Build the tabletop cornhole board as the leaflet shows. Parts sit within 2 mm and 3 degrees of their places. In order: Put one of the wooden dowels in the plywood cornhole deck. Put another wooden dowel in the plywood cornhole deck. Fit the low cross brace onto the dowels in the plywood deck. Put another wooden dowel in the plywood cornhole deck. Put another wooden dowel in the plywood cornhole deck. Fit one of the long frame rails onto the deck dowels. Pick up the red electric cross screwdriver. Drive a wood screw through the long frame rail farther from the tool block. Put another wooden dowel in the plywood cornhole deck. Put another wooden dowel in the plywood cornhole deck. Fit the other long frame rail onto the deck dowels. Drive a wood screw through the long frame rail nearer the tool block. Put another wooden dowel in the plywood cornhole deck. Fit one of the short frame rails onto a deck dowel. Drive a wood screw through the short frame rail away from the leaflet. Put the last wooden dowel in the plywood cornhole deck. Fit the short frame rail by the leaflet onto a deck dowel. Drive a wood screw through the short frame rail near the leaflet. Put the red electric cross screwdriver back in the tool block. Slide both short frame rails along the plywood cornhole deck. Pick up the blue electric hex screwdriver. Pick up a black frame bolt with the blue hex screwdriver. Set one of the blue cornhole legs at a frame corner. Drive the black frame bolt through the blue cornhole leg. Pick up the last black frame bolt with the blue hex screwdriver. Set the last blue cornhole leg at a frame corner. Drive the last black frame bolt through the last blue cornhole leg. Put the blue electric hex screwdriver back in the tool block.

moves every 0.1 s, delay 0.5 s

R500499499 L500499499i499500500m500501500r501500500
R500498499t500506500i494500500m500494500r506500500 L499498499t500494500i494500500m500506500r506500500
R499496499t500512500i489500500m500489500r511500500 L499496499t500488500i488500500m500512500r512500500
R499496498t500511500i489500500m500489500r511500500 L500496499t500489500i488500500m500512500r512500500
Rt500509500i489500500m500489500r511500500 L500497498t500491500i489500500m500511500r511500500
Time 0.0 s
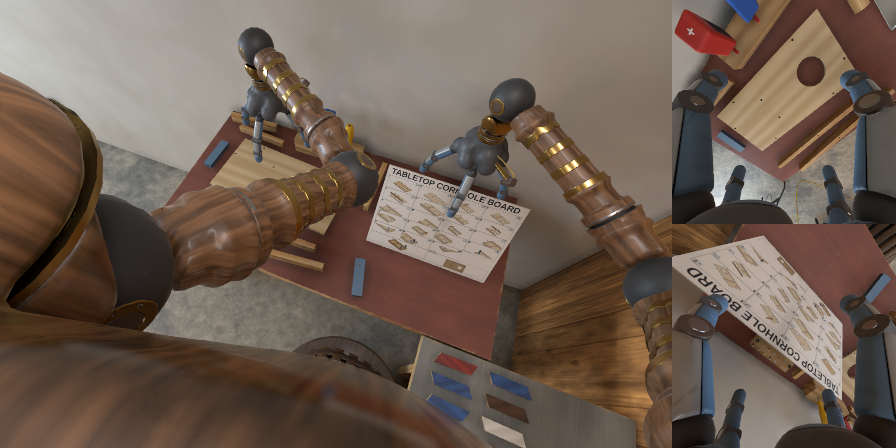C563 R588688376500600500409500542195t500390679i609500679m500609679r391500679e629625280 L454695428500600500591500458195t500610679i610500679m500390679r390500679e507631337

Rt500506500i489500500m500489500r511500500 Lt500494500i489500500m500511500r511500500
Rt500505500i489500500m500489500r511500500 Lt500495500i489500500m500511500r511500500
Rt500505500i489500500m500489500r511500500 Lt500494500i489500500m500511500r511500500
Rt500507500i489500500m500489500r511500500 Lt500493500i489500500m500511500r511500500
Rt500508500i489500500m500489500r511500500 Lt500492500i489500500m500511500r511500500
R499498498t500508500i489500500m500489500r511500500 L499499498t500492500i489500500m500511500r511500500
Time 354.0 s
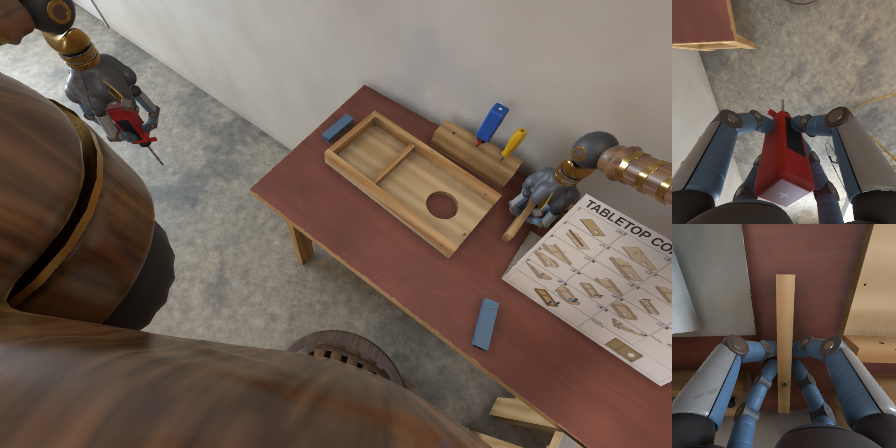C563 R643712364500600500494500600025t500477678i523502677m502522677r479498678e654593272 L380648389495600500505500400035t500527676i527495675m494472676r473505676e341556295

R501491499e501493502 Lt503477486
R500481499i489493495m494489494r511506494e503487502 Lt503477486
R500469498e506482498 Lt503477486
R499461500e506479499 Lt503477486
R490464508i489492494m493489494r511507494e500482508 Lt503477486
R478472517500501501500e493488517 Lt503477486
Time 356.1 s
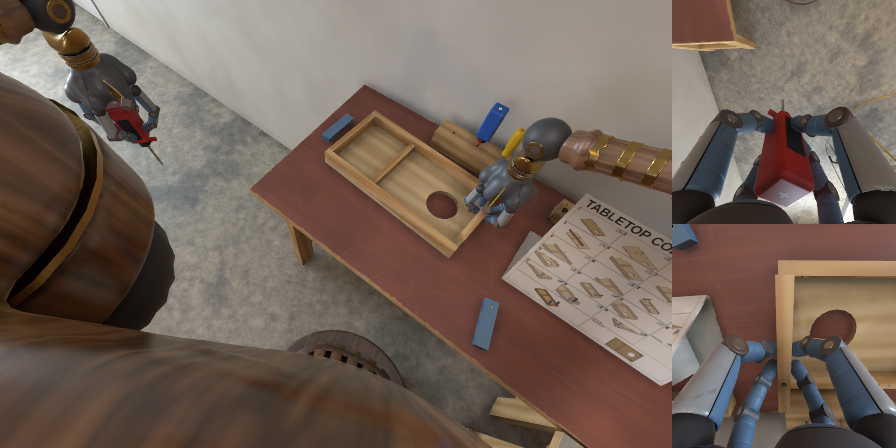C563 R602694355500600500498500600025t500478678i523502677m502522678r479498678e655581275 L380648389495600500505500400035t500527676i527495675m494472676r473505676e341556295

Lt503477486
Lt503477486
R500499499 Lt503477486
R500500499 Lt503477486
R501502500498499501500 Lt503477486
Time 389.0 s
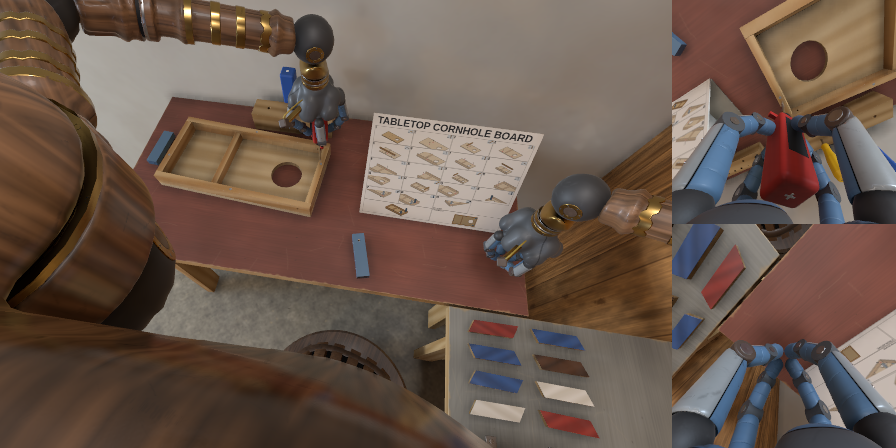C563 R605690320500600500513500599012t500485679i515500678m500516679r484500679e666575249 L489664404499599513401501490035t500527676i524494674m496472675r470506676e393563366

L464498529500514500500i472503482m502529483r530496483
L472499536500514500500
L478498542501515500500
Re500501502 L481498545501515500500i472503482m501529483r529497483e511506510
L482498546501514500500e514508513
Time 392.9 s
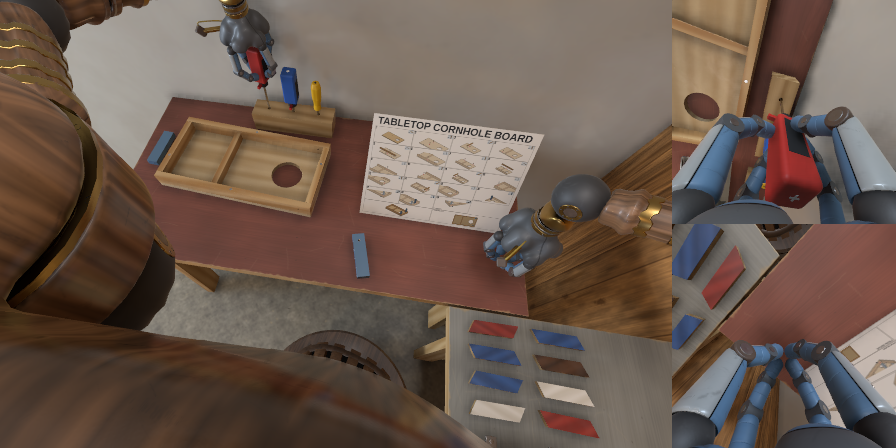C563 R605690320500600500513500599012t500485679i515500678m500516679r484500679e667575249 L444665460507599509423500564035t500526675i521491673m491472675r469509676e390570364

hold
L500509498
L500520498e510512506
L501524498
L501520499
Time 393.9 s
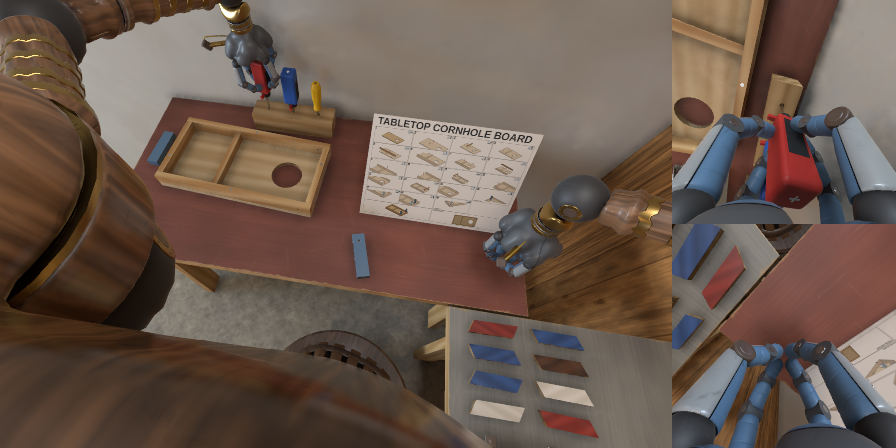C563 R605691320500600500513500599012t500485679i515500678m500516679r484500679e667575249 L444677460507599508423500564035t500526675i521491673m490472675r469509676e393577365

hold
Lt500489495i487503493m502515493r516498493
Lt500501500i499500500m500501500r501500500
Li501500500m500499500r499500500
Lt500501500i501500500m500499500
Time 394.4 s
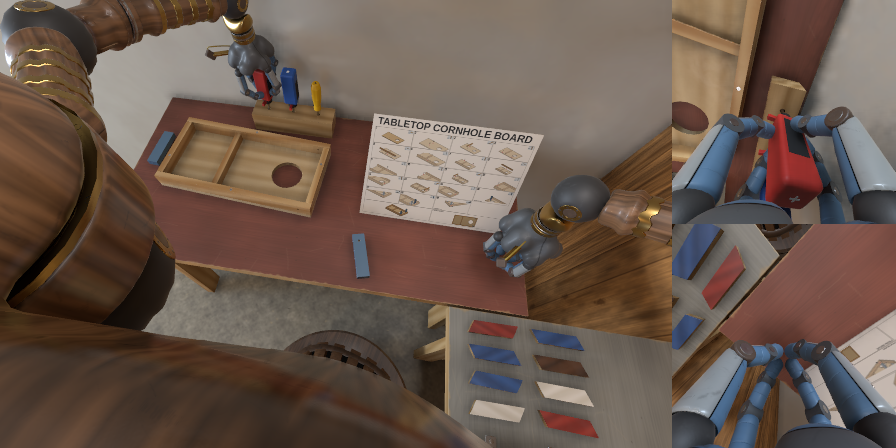C563 R605691320500600500513500599012t500485679i515500678m500516679r484500679e667575249 L444682460507599509423500564035t500526675i521491673m490472675r469509676e393579365

L500498498t500501499i502500499m500499499r499500499
Lt500502499i502500499m500498499r498500499
Lt500502499i502500499
hold
Lt500504502i507504503m504497502r499496501
Lt500505502i509505504m506497502r498494501
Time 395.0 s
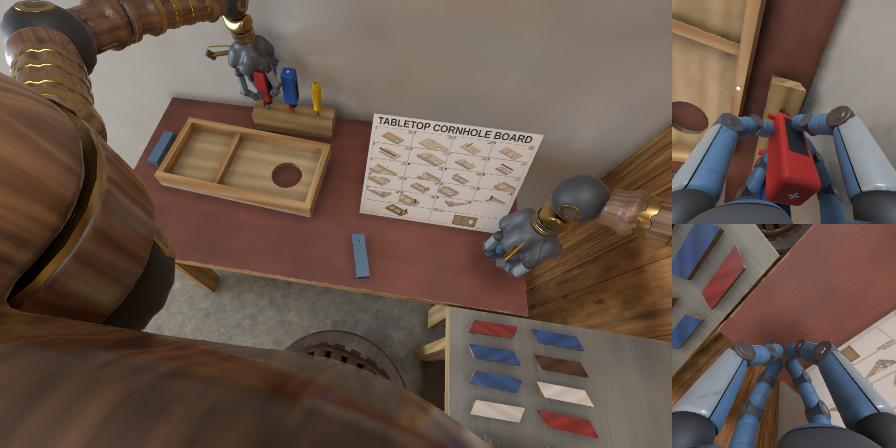C563 R605691320500600500513500599012t500485679i515500678m500516679r484500679e666575249 L444682460507599509423500564040t500529676i524491673m490469676r466510677e393579365

Lt500506503i510506505m507496503r498493502
Li507505504m506496502r498495502
Lt500503501i505504502r498497501
Lt500502501i503502501
Lm501499500r499499500
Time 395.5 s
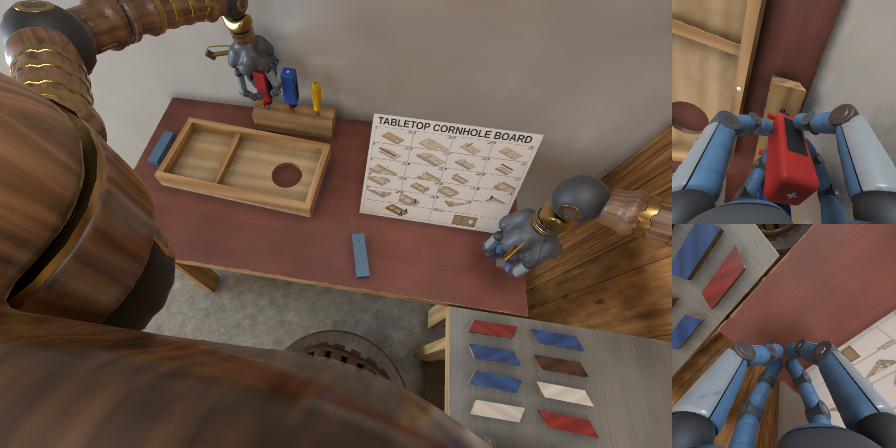C563 R605691321500600500513500599012t500485679i515500678m500516679r484500679e666575249 L444681460507599509423500564048t500533676i530494675m493466677r464506677e393579365

L501494499m501499500
L502485499
L503474498e501486503
L502466498i501501500e500480503
L501461499e501480504
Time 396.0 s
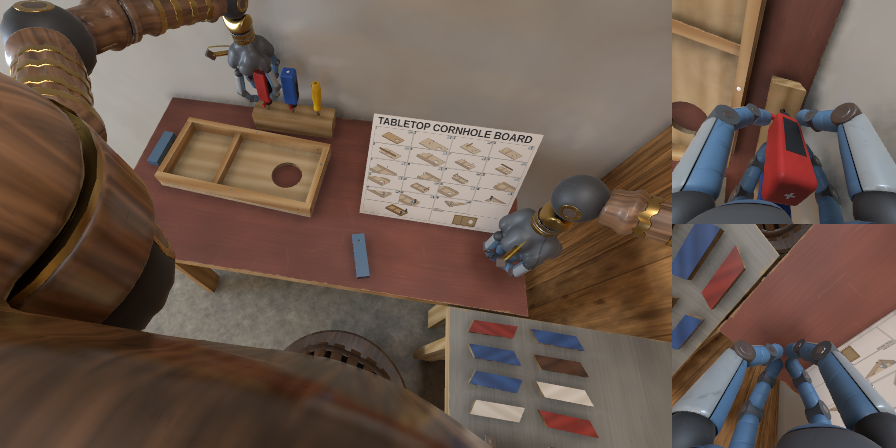C563 R605691321500600500513500599012t500485679i515500678m500516679r484500679e666575249 L444681460507599509423500564057t500539679i538499678m499462679r462501678e393579365

L501460499e501482503
L501469498e502487503
L501485498
hold
hold
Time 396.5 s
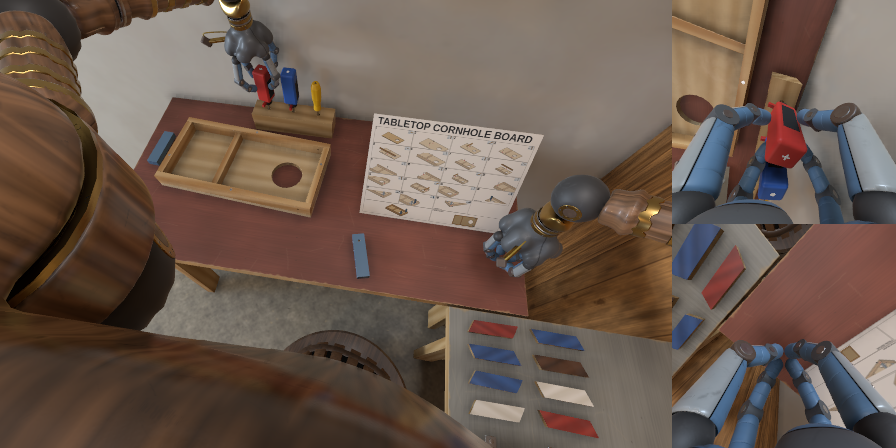C563 R605690321500600500513500599012t500485679i515500678m500516679r484500679e666575249 L445667460507599509423499564057t500539679i538500679m500462679r462500678e391570365

hold
hold
L509485494500501500500t500497500i498500500m500502500r502500500
L520474489500503500500t500495500i496500500m500504500r504500500
L531480484500505501500t500495500m500504500e509489506
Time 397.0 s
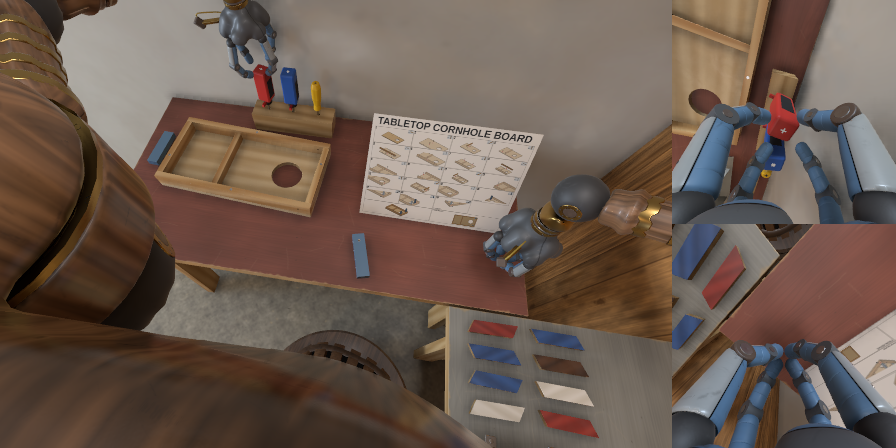C563 R605691321500600500513500599012t500485679i515500678m500516679r484500679e666575249 L445659460507599509423500564057t500539679i539500679m500462679r462500678e390566364

L537493482500506500500t500496500i496500500m500504500r504499500e513494508
L532499485500505500500t500497499i497500499m500503499r503499499
L522500489499503500500t500492497i489500496m500511496r511500496
L511499494t500499500i499500500m500501500r501500500
Lt500496499i494500498m500506498r506500498
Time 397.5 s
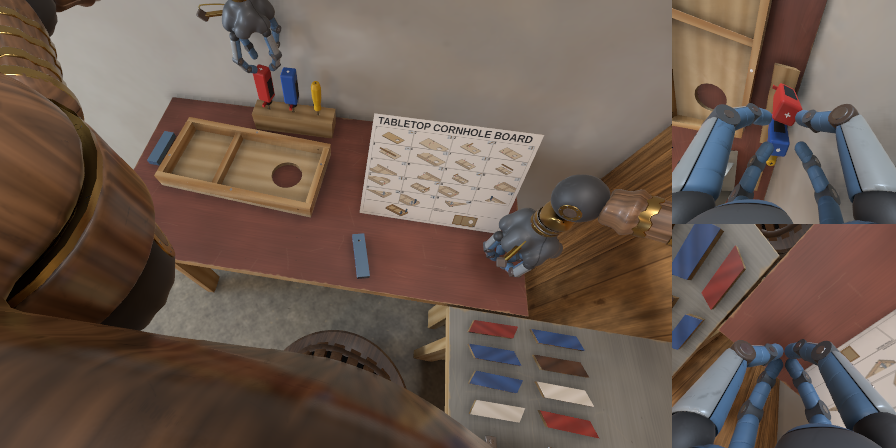C563 R605691321500600500513500599012t500485679i515500678m500516679r484500679e667575249 L453653456507599508426499567050t500534679i536500679m500464679r464501679e390562365

Lt500504501i504500502m500496502r496500502
Lt500503501r497500502
hold
B500505507
B500515520
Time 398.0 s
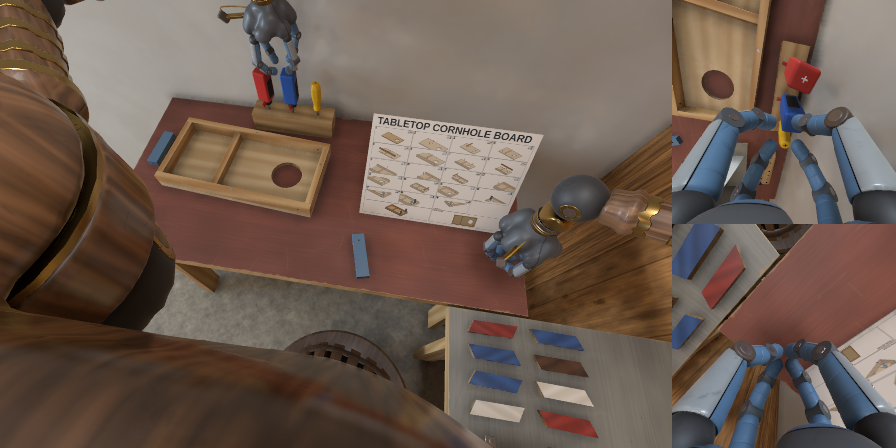C563 R605691321500600500513500599012t500485679i515500678m500516679r484500679e666575249 L463653451507599507429500571039t500529678i530500677m500471677r471500677e393561366

B499526535
B498535547
B498543557
B498549564
B497552568
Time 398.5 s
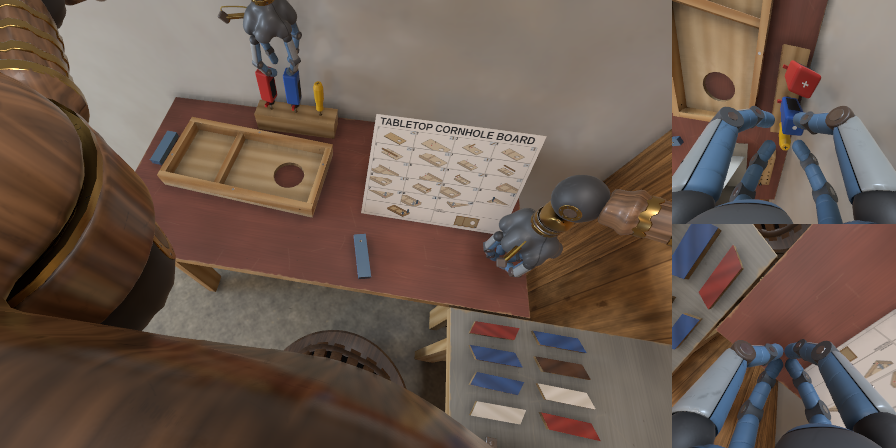C563 R604691321499600500513500599012t500485679i515500678m500516679r484500679e664575250 L462652452506600508429499571044t500532679i532500678m500468678r468500679e391561367

B496552570
B496550569
B497547565
B498542558
B498535548
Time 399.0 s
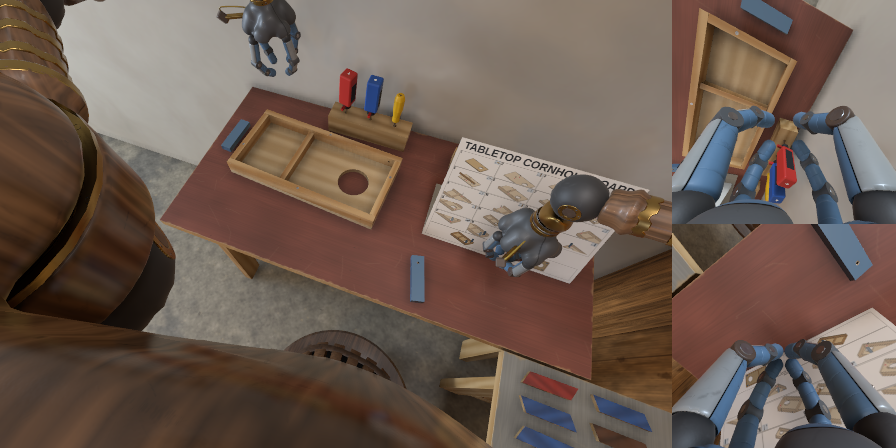C563 R604691320500600500513500599012t500485679i515500678m500516679r484500679e666575248 L463653451507600507429500571044t500532679i532500678m500468678r468500679e393561365

B499526535
B500515522
hold
hold
hold
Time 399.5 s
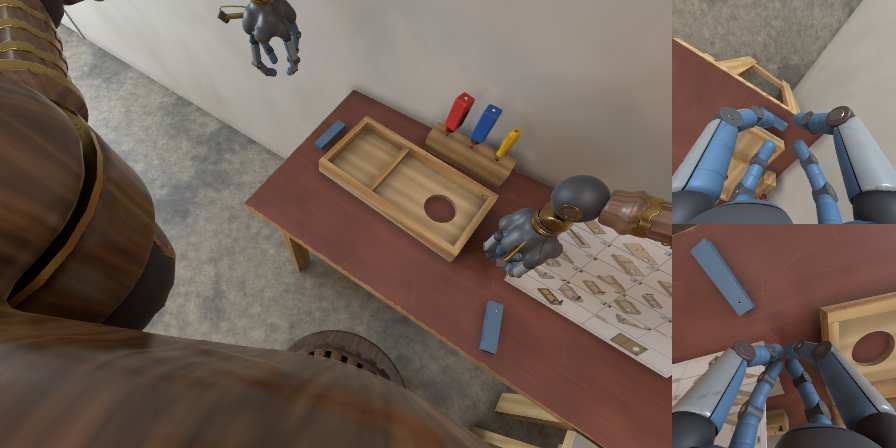C563 R606691320500600500513500599012t500485679i515500678m500516679r484500679e668575248 L464653451508599507429501571044t500532679i532500678m500468678r468500679e394561365

hold
hold
hold
hold
hold
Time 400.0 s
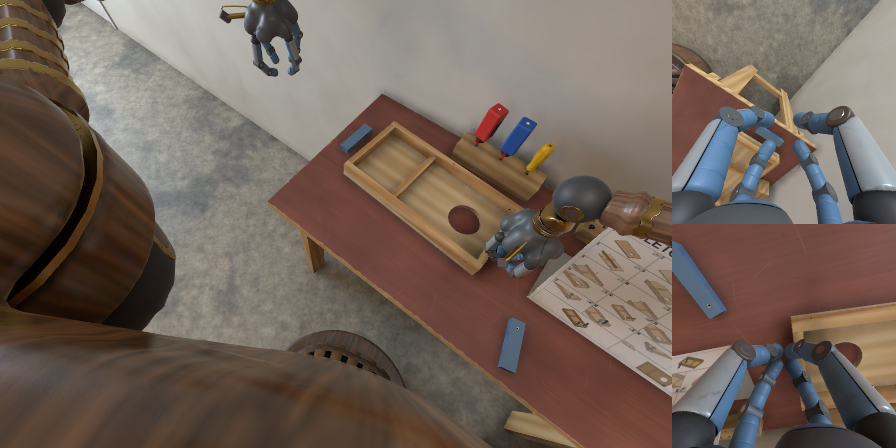C563 R605691320500600500513500599012t500485679i515500678m500516679r484500679e666575249 L464652451507599507430500571044t500532679i532500678m500468678r468500679e392561367

hold
hold
R508501511500498500500t500496500i504500500m500503500r496500500 L512507492500496500500
R516502525500496500500t500491500i509500500m500509500r491500500 L525516486499491500500
R522504535500495500500t500486500i514500500m500514500r486500500e494501519 L534522483498487501500e522510511
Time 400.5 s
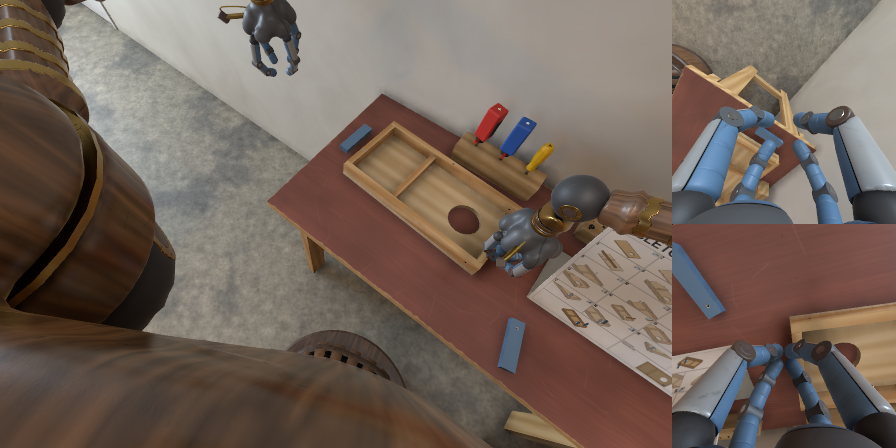C563 R605691320500600500513500599012t500485679i515500678m500516679r484500679e667575249 L463653451507599507429500571044t500532679i532500678m500468678r468500679e393561366

R526505540500495500500t500487500i514500500m500514500r486500500e492501522 L539525481498485501500e524509514
R526505541501494500500i510500501e491504523 L542526479498486501500e528513513
R525505538501494500500e491506521 L541526478498486501500e528515512
R517509526 L541525477499485501500e530515512
R509512513501498499500 L540525478499485501500e530517510
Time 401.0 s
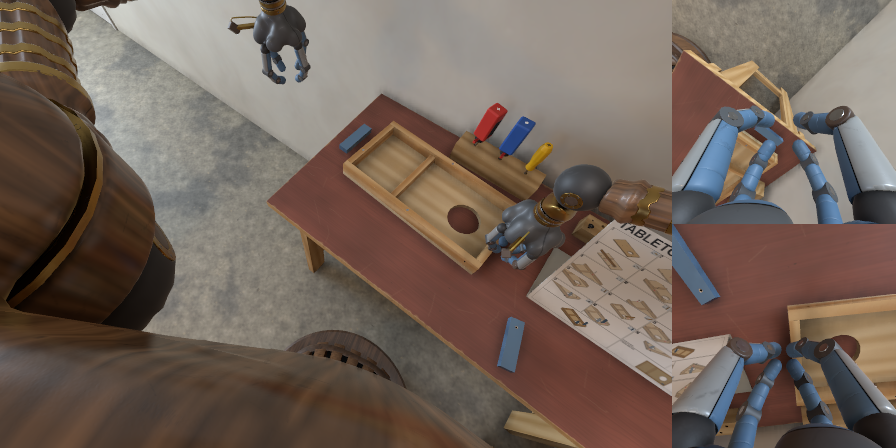C563 R613692333500600499507501600032t500474679i525500678m500525678r475500679e665575254 L475660446506600506419501559044t500532679i532500678m500468678r468500679e397564369

R504509504 L540526478498485500500e533520510
L540526479498485500500e536520510
L540526479498485501500e537520508
L540525479499485501500e537522506
L539525480499485500500e538522505
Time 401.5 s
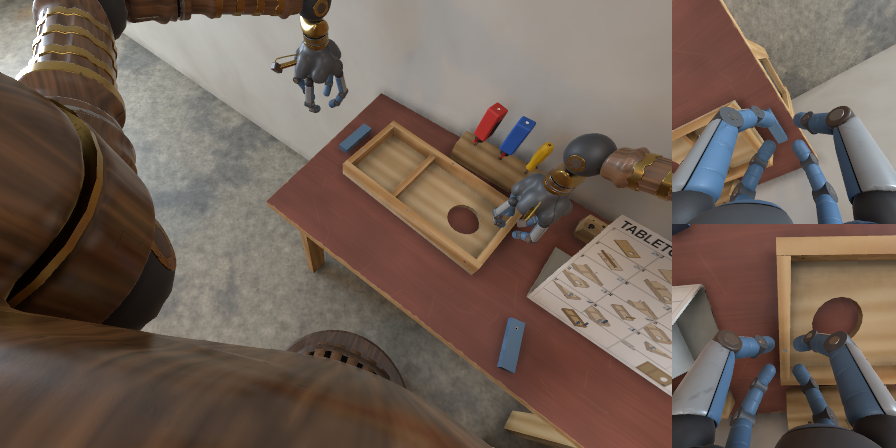C563 R622697347499600499500501600045t500468679i532500679m500532678r468500679e661578263 L495675435502600504407501536044t500532679i532500678m500468678r468500679e411571374

L534524482499486500500e534518503
L523521487499491500500
L512519492
L503511497
L500503499
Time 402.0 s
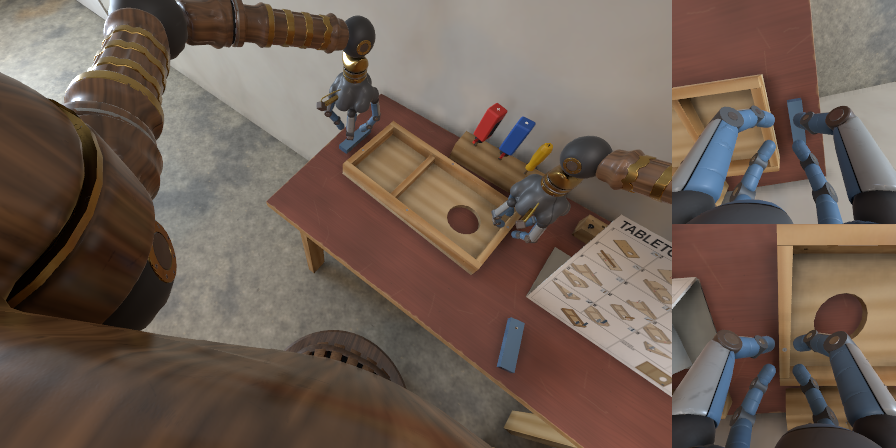C563 R622698348500600500499500600045t500468679i532500679m500532678r468500679e660579263 L518690423500600501400500507044t500532679i532500678m500468678r468500679e430582378

hold
L499499499
hold
hold
hold
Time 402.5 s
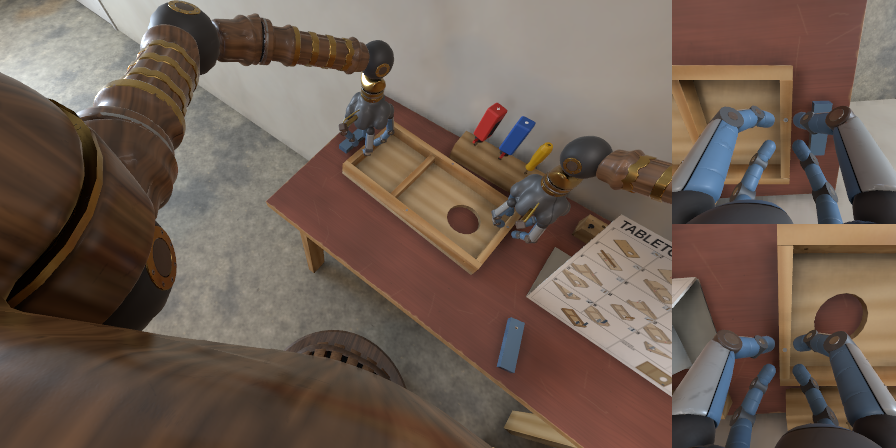C563 R622698348500600500499500600045t500468679i532500679m500532678r468500679e660578263 L524698420500600500400500499044t500532679i532500678m500468678r468500679e437587378

L499499499
R498498500 L497499499
R497498500 L497500500
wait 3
R499508499 L498507499
R499515499 L497515499
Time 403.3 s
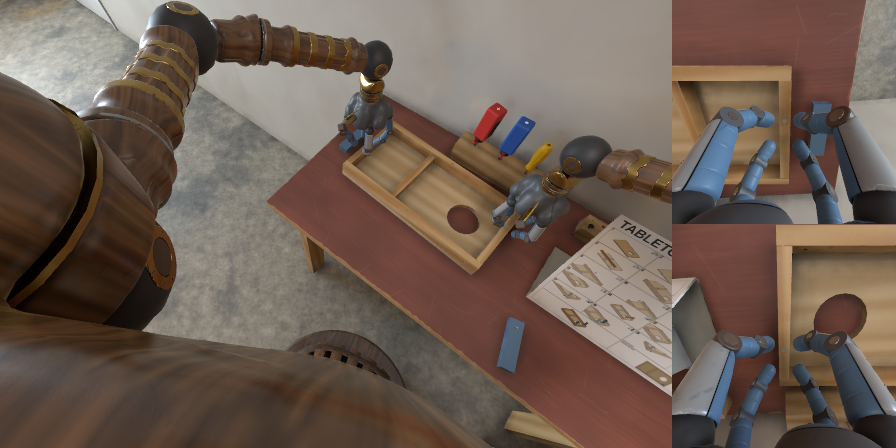C563 R621698348500600500499500600045t500468679i532500679m500532678r468500679e660578264 L524698420500600500400500500044t500532679i532500678m500468678r468500679e436587378

R499517499 L497517499
R500515500 L498514500
R499513499 L499513499e509508499
R500510498 L500511499
R500505498 L499505499
R499501499
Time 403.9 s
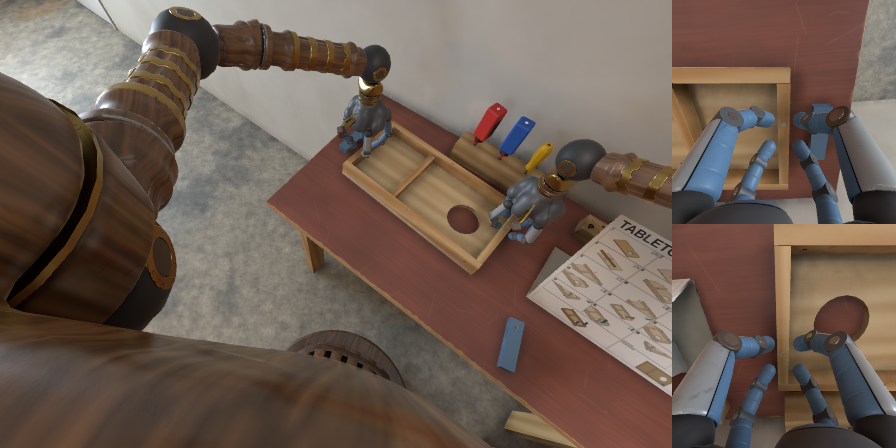C563 R621702348500600500499500600045t500468679i532500679m500532678r468500679e659582264 L523703420500600500400500500044t500532679i532500678m500468678r468500679e437591377

L499499499
hold
Rt500502500i497500500m500498500r503500500 Lt500497500i498500500m500502500r503500500
Rt500504500i495500500m500496500r505500500 Lt500495500i496500500m500504500r505500500
Rt500504500i495500500 Lr505500500
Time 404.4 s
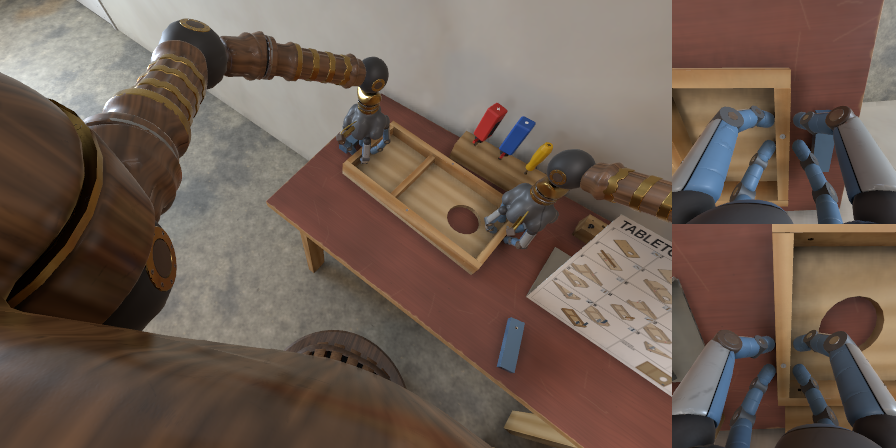C563 R621708348500600500499500600045t500468679i532500679m500532678r468500679e658586265 L523708420500600500400500500044t500532679i532500678m500468678r468500679e438593377

Rt500504500i495500500m500496500r505500500 Lt500495500i496500500m500504500r505500500
Rt500504500i495500500m500496500r505500500 Lt500495500i496500500m500504500r505500500
Rt500502500i494500500m500496500r505500500 Lt500495500i496500500m500501500r505500500
Rt500499500i494500500m500496501r500500499 Lt500495500i501500500m500499500r506500500
Ri499500499m500496500 Lt500501500r506500500
Rm500495500 Lt500495497i491500496m500510496r508500496
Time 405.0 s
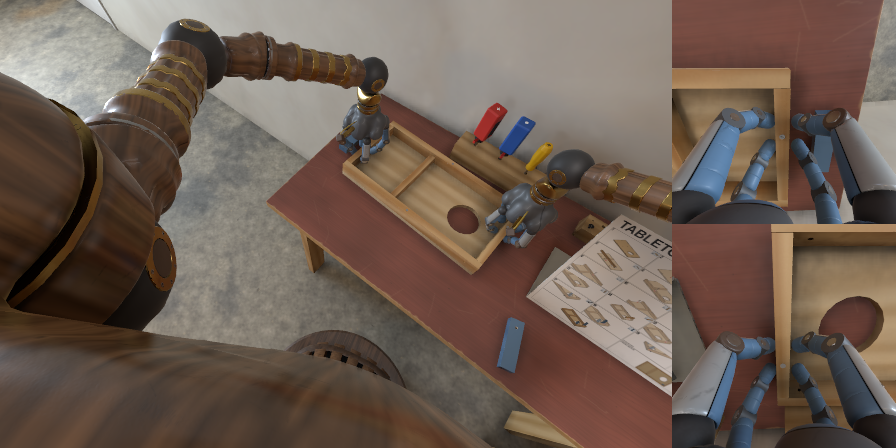C563 R621708348500600500499500600038t500472679i528500679m500529678r472500679e658586265 L523708420500600500400500500037t500527679i529500679m500471679r472500679e438593377

Rm500494500r500501500 Lt500490494i482501492m499518492r513499492
Rt500503499i494500498m500496498r504501499 Lt500489494i482501492m499518492r515499490
Rt500510496i485500494m499488493r513501494 Lt500490495
Rt500515493i479500489m499481488r521501489 Lt500490495i487504494m496513494r513497493
Rt500511494i485498492m498486492r516501492 Lt500489495i485505493m495514493r513496493
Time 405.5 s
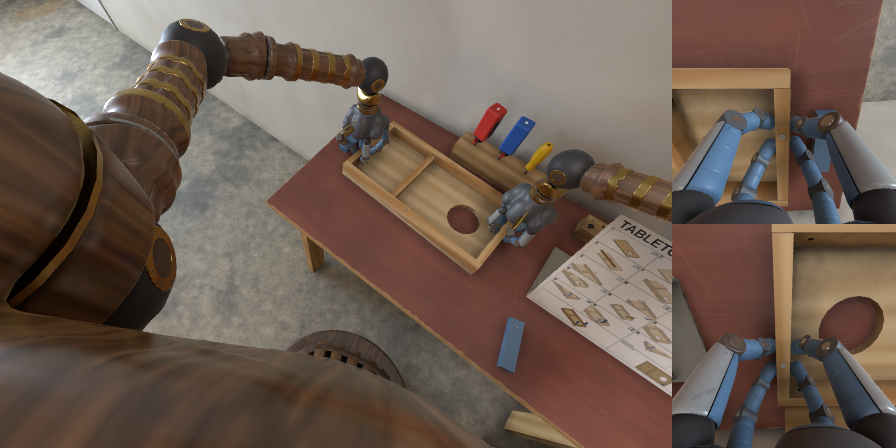C563 R621708348500600500499500600032t500472679i524500680m500524679r473499679e658586265 L523708420500600500400500500032t500523679i529499679m501471679r478500680e438593377

Ri488495493m496488493r512503494 Lt500488493i483506491m495517491r515495491
Rt500511494i486494492m494487492r512505493 Lt500486492i481506489m494519489r517495490
Rt500513493i484493491m494484491r515505492 Li481507489
Rt500514493i482493490m494483490r517506491 Lr516494491
Ri482492489m493483490 Li481508490m493518490
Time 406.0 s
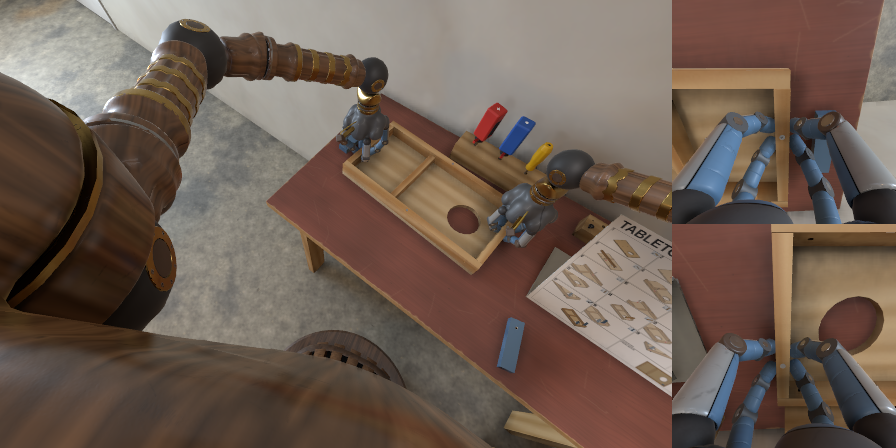C563 R621708348500600500499500600024t500475678i518503677m503518677r478497676e658586264 L523709420500600500400500500023t500520677i523497677m503477677r482503676e438593377

Rt500514492
Ri482491489m492483490r516507491
Li481509489m492519490r515493491
Ri482490489
Li481511489m491519490r515492491
Ri482488489m491483490r516508491
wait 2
Rt500510495i489488494m490490495r510510495 Li481512489m490519489r515491491
R499499499
R497499495500501500500m489490495 L499498497
R495499491r511511494e500499500 L498498495500501500500i481513489r515490491
R491499485500502500500t500511494i488488493m489488493r512510493e502498497 L497498492500502500500
R489499480500503500500t500513493i485487491m489486491r515510492e503501493 L496498490500502500500i481514489m489519489
R486499475499504500500t500514493i483486490m489483490r517510491e503502492 L496498487500503500500
R485499473499504500500t500515492i482486489m489482489r518510490e503503491 L496498486500504500500
R485499473499504501500i482485489m488483490r518511490e504501490 L495498486500504500500i482514489r515489491
R485499474499504501500 L496498487500503500500
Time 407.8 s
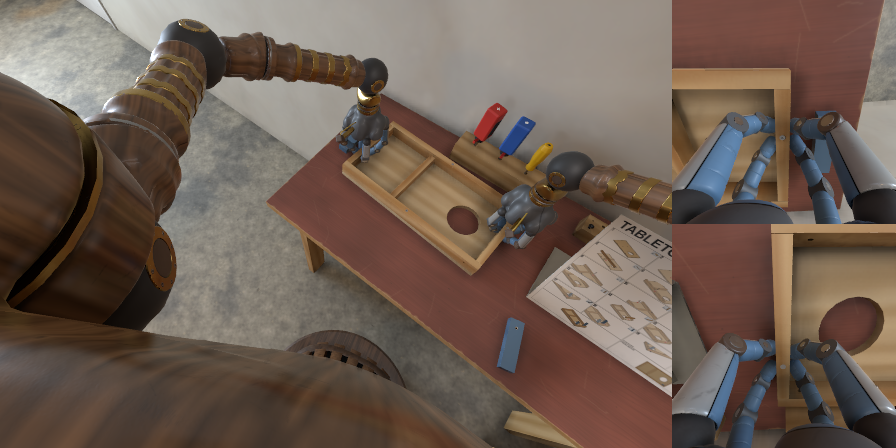C563 R620708346500600500500500600025t500475678i518503677m502519677r477497677e659585263 L523709419500600500400500501024t500520677i523497677m502477677r482503677e437593376

R485499474500504500500 L496498487500503500500
R485499474500504500500 L496498487500504500500
R484499474499504500500 L496498486499504500500t500486491m488519488r515488491
R484499474499504500500e502502493 L496498486499503500500
R484499475499504501500t501514492i483485489m487483489r518512489 L496498487500503500500
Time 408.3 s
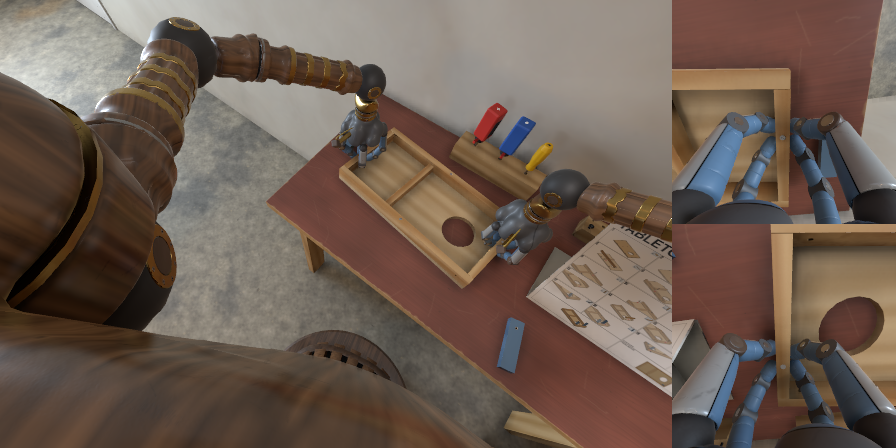C563 R612708332500600500508500600024t500475678i518503677m502519677r478498677e662585256 L520709412500600500400500508024t500520678i523498677m502477677r482503677e433592376

R485499475499504501500 L497498487500503500500
R486499477500503500500 L497498487500503500500t500485492i483514490m487519489r515488492e500497501
R487498480500503500500t501514492m486483490r517513490 L497498488500503500500
R490498484 L498498491
R493498488499502500500 L499498493499501500500
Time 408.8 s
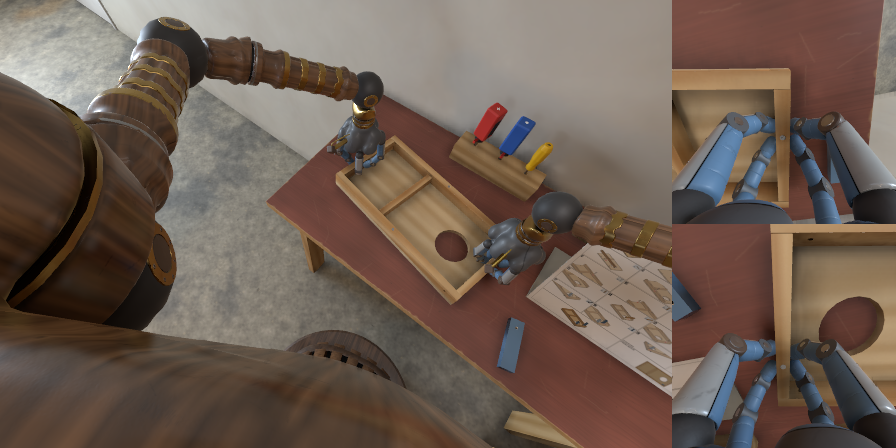C563 R604708319500600500515500599024t500475678i518503677m502519677r478498677e664587250 L519709406500600500401500515024t500520677i523498677m502477677r482503677e429592376

Lr516488491
R498498498
L499498499
hold
hold
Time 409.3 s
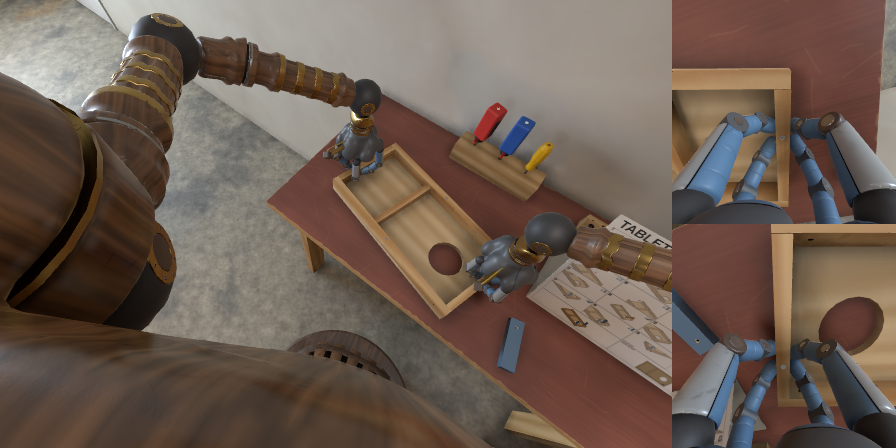C563 R599708311500600500520500598024t500475677i518503677m502519677r478498677e664589245 L518709401500600500402500520024t500521677i523498677m502477677r482503677e428591376

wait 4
Rt500508496i491496495m496491495r509504495 Lt500492496i491504496m496510495r508496496
Rt500501500i499500500m500499500r501500500 Lt500499500i499500500m500501500r501500500
Rt500499500i501500500m500501500r499500500 Lt500501500i501500500m500499500r499500500
R499498499t500498500i502499500m499502500r498501500 Lt500502500i501501500m499498500r498499500
Rt500498499i502499499m499502499r498501499 Lt500502499i502501499m498498499r498499499
Rt500498500i502499500m499503500r497501500 Lt500502499i502501499m498497499r497499499
Rt500498500i503499500m499503500r497501500 Lt500506500i506502500m498494501r490498501
Rt500498499 Lt500508501i507502501m498492502r488497502
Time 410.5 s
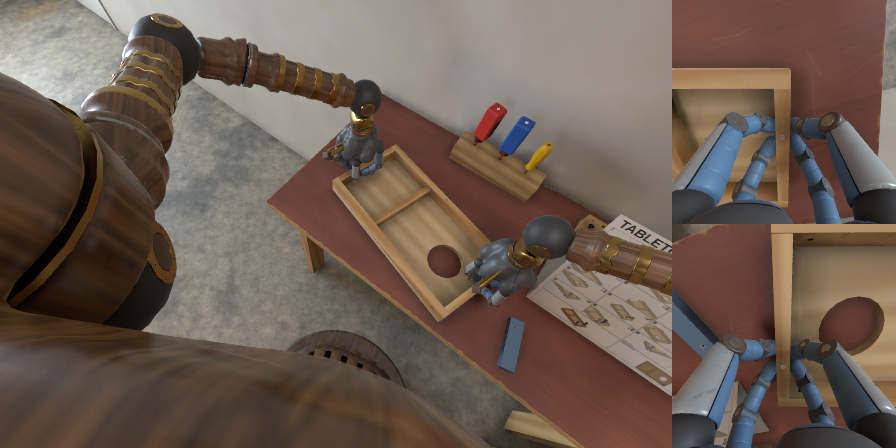C563 R598708310500600500520500598026t500474678i519504677m504519677r477496677e664589245 L518709401500600500402500520026t500522678i524497678m503476678r481504677e428591376

Rr500501500 Lt500506501i505502502m498495502r492497502
Rt500500501i505499501m499505501r499501501 Lt500502501i501501501m499499501
Ri506498501m498506501r498502501 Lm499502500
Rt500500501i506498501r497502501 Lm500502500
Ri504498501m499503501r497501501
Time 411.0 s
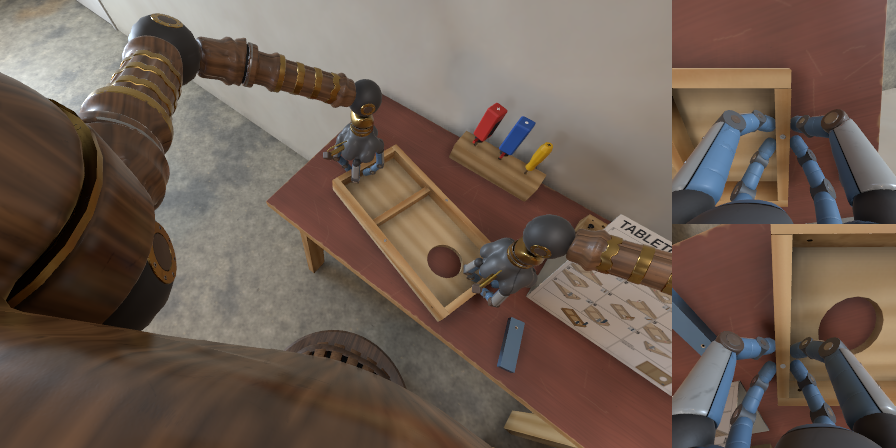C563 R598708310500600500521500598033t500471678i522503677m503523677r473497677e664589245 L518708401500600500402500520036t500527678i529498677m502471677r475502677e428591376

Rt500499500
hold
Rm499501500
Ri501500500
R499500499
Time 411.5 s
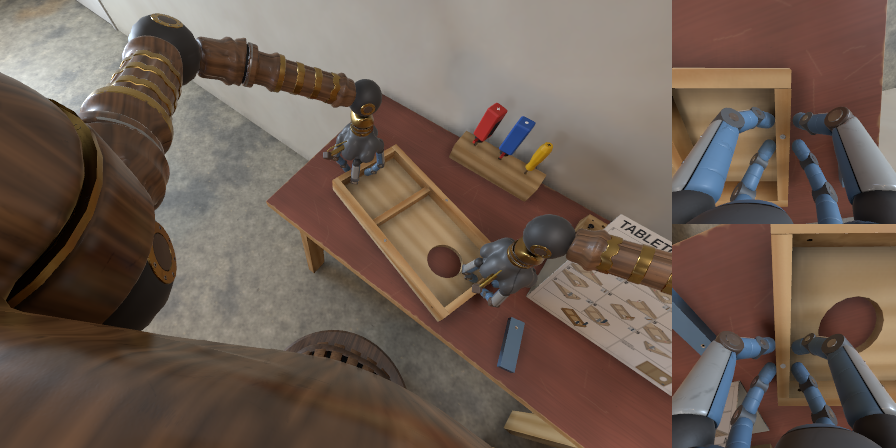C563 R598708310500600500521500598039t500470678i529501678m501529678r471499678e664589245 L518708401500600500402500520042t500531679i531500679m500469679r469500679e428591376

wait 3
R500484499t500494500i506500500m500506500r493500500e503488501 L499485499
R500469500501500500500t500488500i512500500m500512500r488500500e505479499 L499471499
R501467506504502500500t500484500i516500500m500517500r483500500e505482495 L499468499
R502474512508505500500t500487500i514500500m500514500r486500500e504491490 L499475498
R503483518512507499500t500492500 L500486499
R504490521514508499500
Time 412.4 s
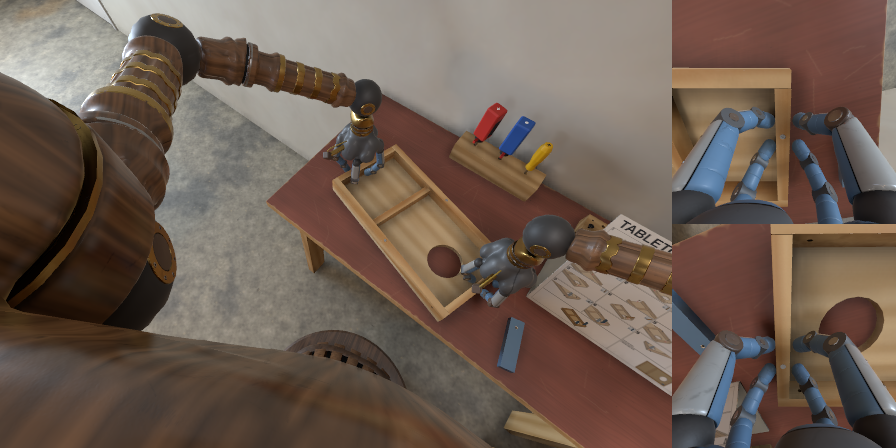C563 R598705310500600500521500598044t500468679i532500679m500532679r468500678e665587245 L517706401500600500402500520042t500531679i531500679m500469679r469500679e427589376

R505494523515509499500 L500500500
R504494523516510499500
R504494523517510499500
R504494524517509499500
R504494524517509499500e493529484
